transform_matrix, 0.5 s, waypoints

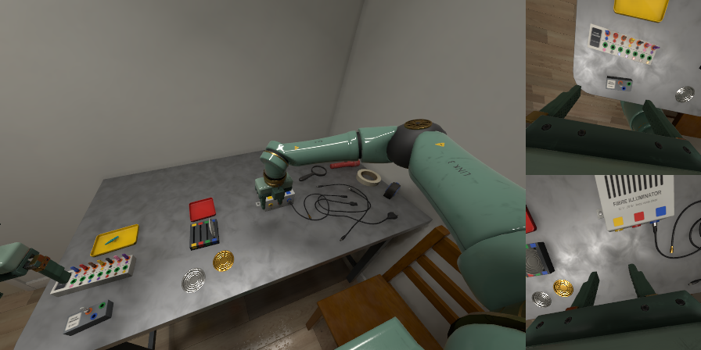R 514 -190 142, 9 0 -100, 1 -100 0, 53. L 425 406 189, 0 0 -100, 0 -100 0, 110. Base. Head -19 40. Camera 135 -27 618, 72 -25 -64, -32 -95 0
right matrix: 0.996 0.014 0.093 0.514 0.014 -1.000 0.002 -0.190 0.093 0.000 -0.996 0.142; gripper: 0.053
left matrix: 1.000 0.001 -0.001 0.425 0.001 -1.000 -0.001 0.406 -0.001 0.001 -1.000 0.189; gripper: 0.110
base: 0.000 0.000 0.000
head: -0.331 0.698

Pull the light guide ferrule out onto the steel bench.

right matrix: 0.990 0.017 0.143 0.568 0.017 -1.000 -0.002 -0.308 0.143 0.004 -0.990 0.111; gripper: 0.045
left matrix: 1.000 0.001 -0.001 0.425 0.001 -1.000 0.000 0.406 -0.001 0.000 -1.000 0.190
